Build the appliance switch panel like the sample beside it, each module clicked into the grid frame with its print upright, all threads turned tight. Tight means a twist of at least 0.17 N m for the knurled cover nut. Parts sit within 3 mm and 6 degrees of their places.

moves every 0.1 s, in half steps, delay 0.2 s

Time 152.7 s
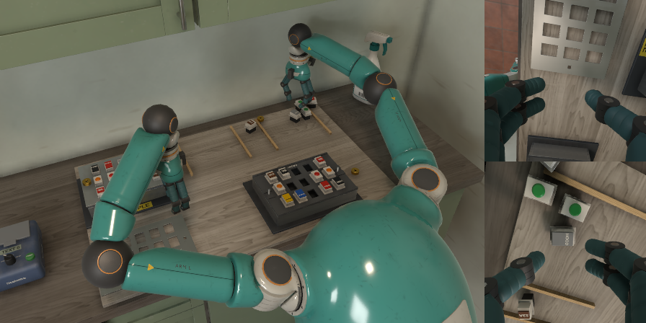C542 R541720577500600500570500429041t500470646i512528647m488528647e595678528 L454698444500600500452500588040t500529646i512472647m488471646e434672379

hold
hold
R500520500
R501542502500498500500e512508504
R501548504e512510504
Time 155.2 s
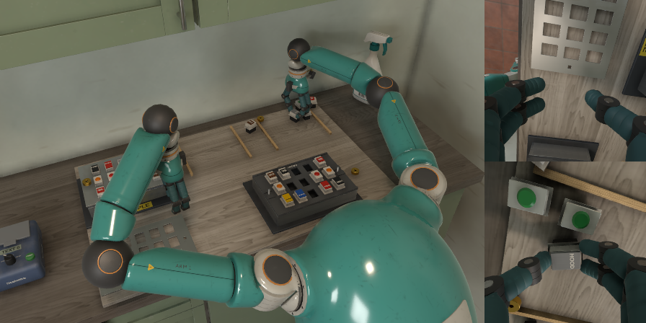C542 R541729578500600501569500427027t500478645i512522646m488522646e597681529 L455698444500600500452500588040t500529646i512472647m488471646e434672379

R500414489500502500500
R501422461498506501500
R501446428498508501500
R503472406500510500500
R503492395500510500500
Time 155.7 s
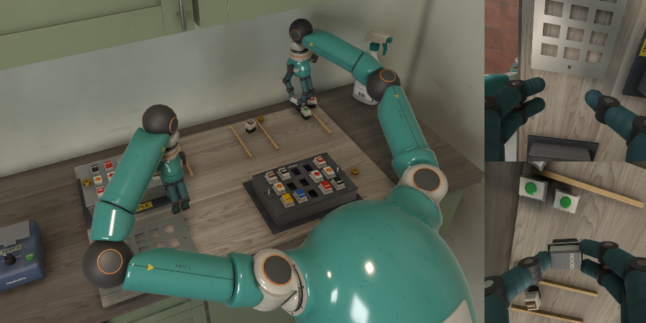C542 R541712572500600500567500425027t500478645i512522646m488522646e596674527 L454698444500600500452500588040t500529646i512472647m488471646e434672379

R502500392497510499500
R502500392497510499500
R502500392497512499500e535484490
R504502391498512501500e528482489
R504502391498512501500e520484490
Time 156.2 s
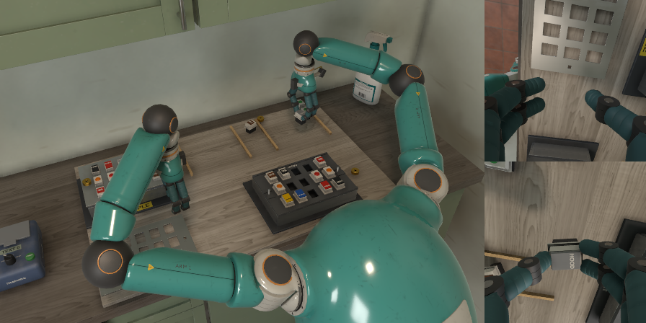C542 R543710540500600500558500419027t500478645i512522646m488522646e613669525 L454698444500600500452500588040t500529646i512472647m488471646e434672379

R502502392497512499500
R501500390497512499500
R501500390496512500500
R501500390496512501500
R502500392498510501500e484472487
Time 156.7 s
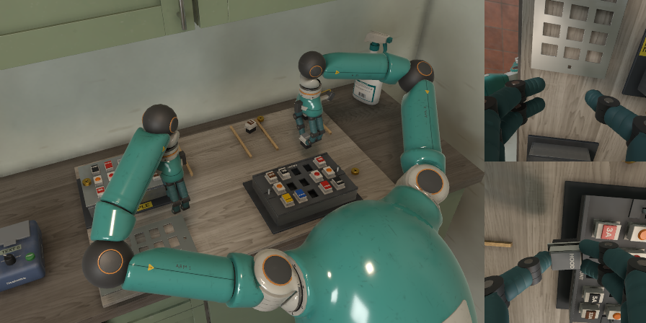C542 R544710510501600500548499413027t500478645i512522646m488522646e616665523 L455698444500600500452500588040t500529646i512472647m488471646e434672379

R503500389497510499500e474468484
R502502392497510499500e470468484
R501512400498508501500e466474486
R501522416498506501500e467480487
R501532448
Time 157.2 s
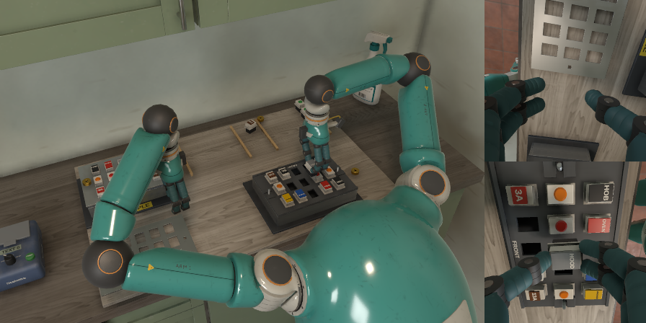C542 R545711481501600500540499408027t500478645i512522646m488522646e609657519 L454698444500600500452500588040t500529646i512472647m488471646e434672379

R500534478
R500522496
hold
hold
hold
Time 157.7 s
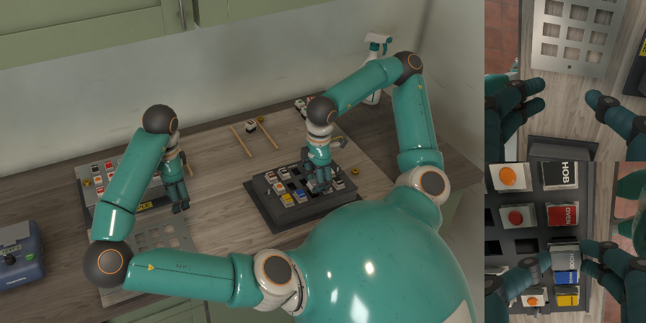C542 R545717474501600499539499408027t500478645i512522646m488522646e605657519 L455698444500600500452500588040t500529646i512472647m488471646e434672379

R499502503
R499506503
R499508503
R500508500
R500508500
R500510500
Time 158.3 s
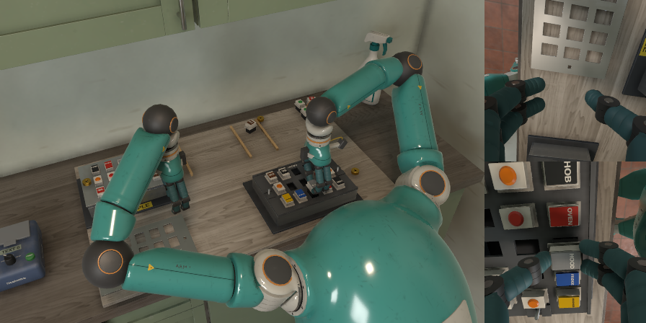C542 R545719474501600499539498408027t500478645i512522646m488522646e605657519 L455698444500600500452500588040t500529646i512472647m488471646e434672379

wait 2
R500502500
hold
Rt500515495i500488496m500488496
R500510500501502502500t500523491i500481494m500482494
R500518500t500524490i500480493m500481493
R500526500500500500500
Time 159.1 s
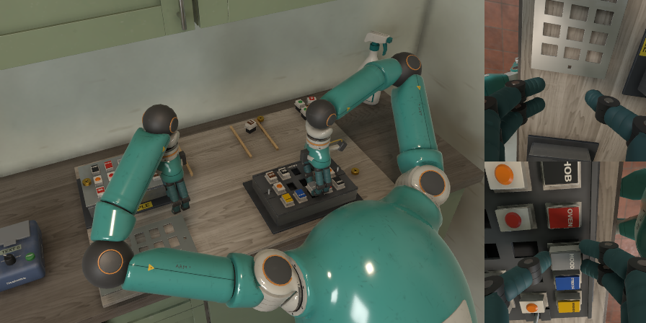C542 R545720474501600499539498408027t500478645i512522646m488522646e605658519 L455698444500600500452500588040t500529646i512472647m488471646e434672379

R500530500m500480493
R500534500
R500536500t500524489m500481493
R500532500
Rt500519493i500486496m500486496
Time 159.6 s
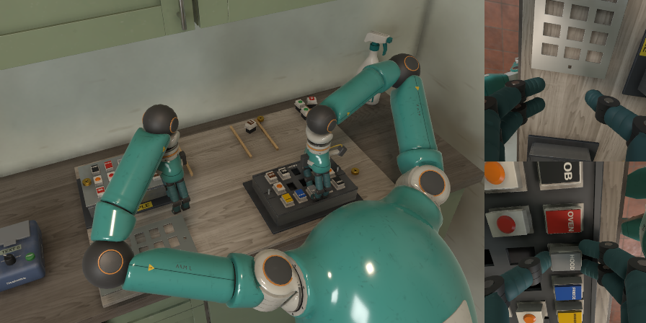C542 R545724474499600499538499408025t500479645i512521645m488521645e604659520 L455698444500600500452500588040t500529646i512472647m488471646e434672379

R500520500t500507499i500495500m500495500
R500508500t500499501i500501501m500501501
R500500500t500498501i500502501m500502501
R500490500t500497500i500503500m500503500
R499472503502502499500t500497500i500503500m500504500e505484491
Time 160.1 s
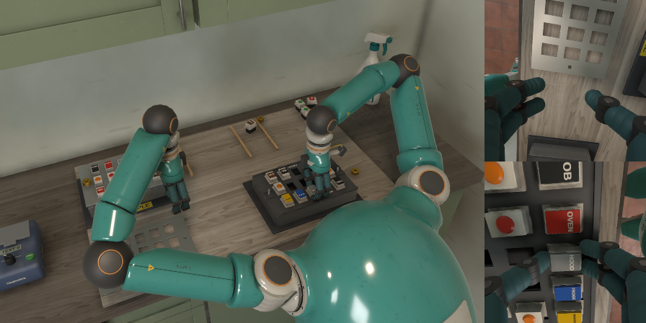C542 R545724474500600499538499408029t500477645i512523646m488523646e604660520 L455699444500600500452500588040t500529646i512472647m488471646e434672379

R501456513500506500500t500501500i500501501m500501501e517480489
R505460543500516500500t500507499i500496500m500495500
R506470579500526500500t500515496i500489498m500488498
R508486600500534500500t500502500i500498500m500498500
R509496608502540499500t500494502i500502501m500503501
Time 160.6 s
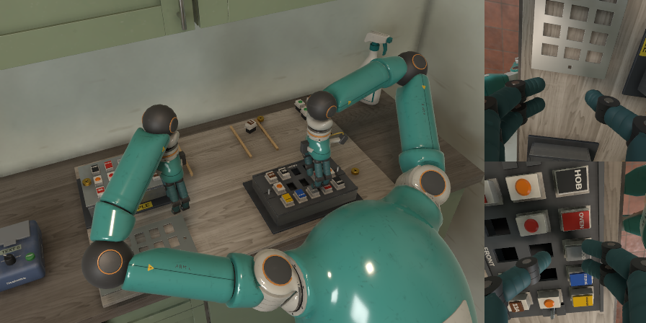C542 R546715483500600499527499404023t500481644i512521646m488521646e611658520 L455698444500600500452500588040t500529646i512472647m488471646e434672379

R510500610502544499500
R507500609502546499500t500495501
R507500609502548499500m500501500
R507500609500550500500e518510501
R507500609500552500500e509506501
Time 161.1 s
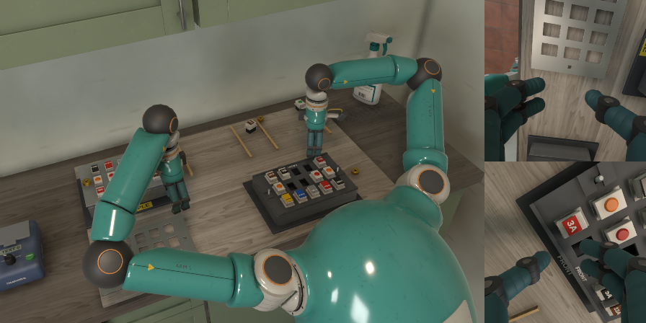C542 R548714513500600499486499401030t500476646i512523647m488523647e621665522 L455698444500600500452500588040t500529646i512472647m488471646e434672379

R509500608502552499500
R509502608502550499500
R507500609502550499500
R507500609502550499500
R507500609503548501500
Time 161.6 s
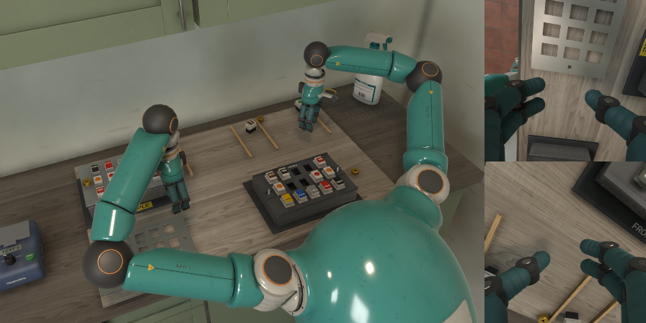C542 R550714543500600499441499419030t500476645i512523647m488523647e620667523 L455698444500600500452500588040t500529646i512472647m488471646e434672379

R506500607503544501500
R508502605502542499500
R507510598502536499500
R505520587502530499500
R502530553502522499500
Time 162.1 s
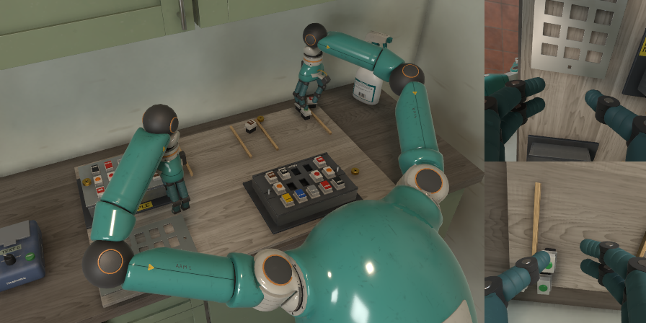C542 R552715573500600499414500450030t500476645i512523647m488523647e608671526 L455698444500600500452500588040t500529646i512472647m488471646e434672379

R498534522503514501500
R500522506503508501500
hold
hold
hold
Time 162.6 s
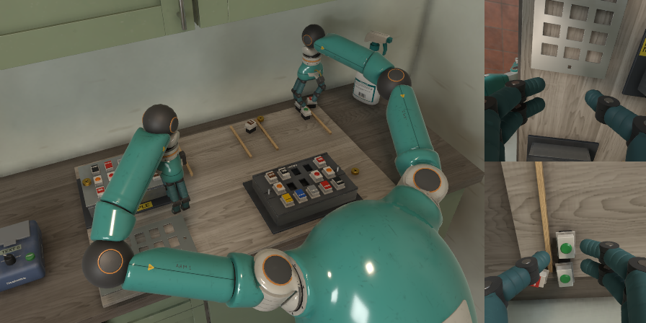C542 R552721580500600500408500461030t500476645i512523647m488523647e604674528 L455698444500600500452500588040t500529646i512472647m488471646e434672379

R498500501
R498504501
R497522503500498500500
R497540508
R497546508e500514504
R497540503t500504500i500496500m500496500e500508504
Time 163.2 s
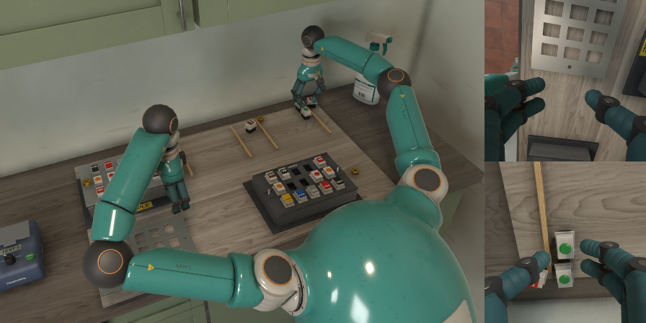C542 R552724581500600500408500460030t500476645i512523647m488523647e604676528 L455698444500600500452500588040t500529646i512472647m488471646e434672379

R498524501t500508500i500492500m500492500
Rt500504499i500497499m500497499
Rt500502500i500497500m500497500
R500500500m500495500
Rt500499500i500501500m500496500
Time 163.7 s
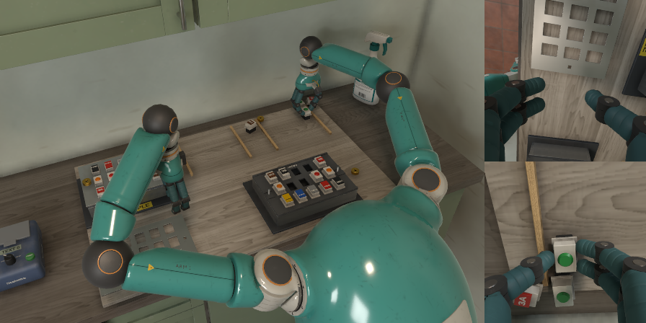C542 R551731581500600500408500460021t500481645i512518646m488519646e604678529 L455698444500600500452500588040t500529646i512472647m488471646e434672379

Ri500501500m500498500
Rt500506498i500496499m500498499
Rt500511497i500492498m500494498
Rt500514495i500489497m500491497
hold
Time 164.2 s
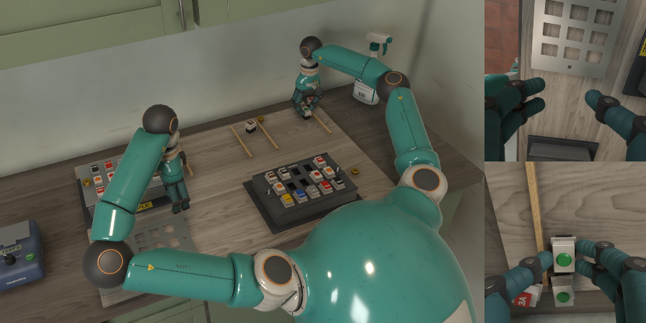C542 R551731581500600500408500460019t500481645i512518646m488517647e604678529 L455698444500600500452500588040t500529646i512472647m488471646e434672379

Rm500490496
R500496500
R500480500
R500458500500498500500
R499434498500490500500
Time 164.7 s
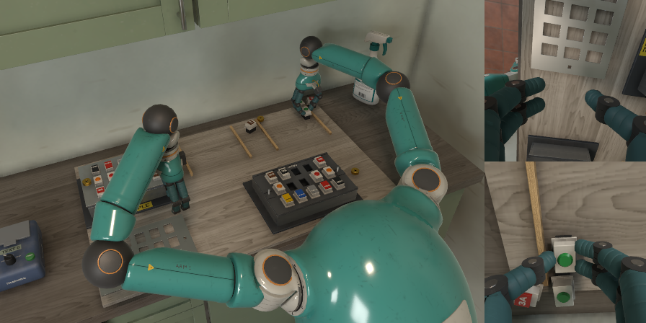C542 R551731581500600500408500460017t500482645i512517646m488516646e604678529 L455698444500600500452500588040t500529646i512472647m488471646e434672379

R499418492500478500500
R495422465499456498500
R492440437499434498500
R492466415500422500500
R491490407500418500500
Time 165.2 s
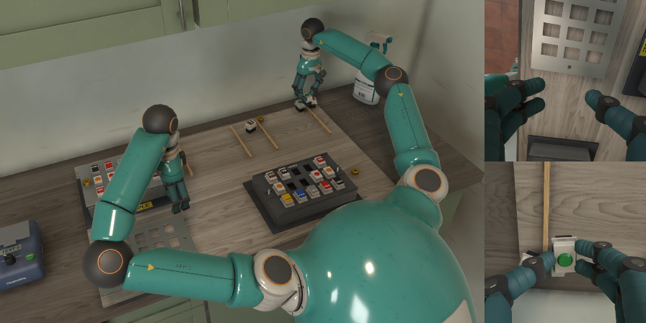C542 R550712576500600500421500439017t500482645i512517646m488516646e604669526 L454698444500600500452500588040t500529646i512472647m488471646e434672379

R489500409499416498500
R488500412497416499500
R489500414497418499500e526492494
R490502416497418499500e519494494
R489500418497416499500e511494496
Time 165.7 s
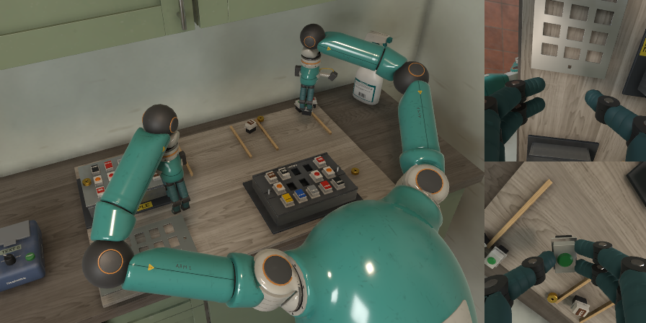C542 R548710552501600500487501401017t500482645i512517646m488516646e616667524 L454698444500600500452500588040t500529646i512472647m488471646e434672379

R489502420497416499500
R489500418498416501500
R491500418497418499500
R491500418497418499500
R490500416497416499500
